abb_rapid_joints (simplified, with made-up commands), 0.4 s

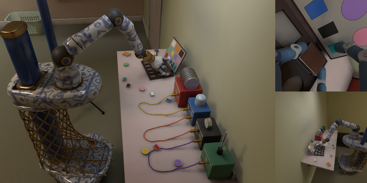R joints -37 59 3 96 33 -30 40, 620 367 43, 75 27 -61, 58 -71 40, 58, tips 0 -38 147, 30 18 146, -32 20 147. Torso joints 588. Base. Camera 573 -1028 1002, -9 76 -65, 99 12 0
MoveAbsJ [-36.6,58.7,2.9,95.9,32.8,-30.2,39.8], v10, fine, tool0;
g_MoveTo 57.7;
Set_thumb [0.0,-37.6,146.8];
Set_index [30.4,17.7,146.5];
Set_middle [-32.1,19.9,146.6];
Set_torso [588.5];
Set_base [0.0,0.0,0.0];

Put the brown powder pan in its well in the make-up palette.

MoveAbsJ [-36.3,58.8,3.0,95.9,32.4,-30.4,40.0], v10, fine, tool0;
g_MoveTo 61.7;
Set_thumb [0.0,-39.8,146.8];
Set_index [32.5,18.2,146.5];
Set_middle [-34.7,21.2,147.0];
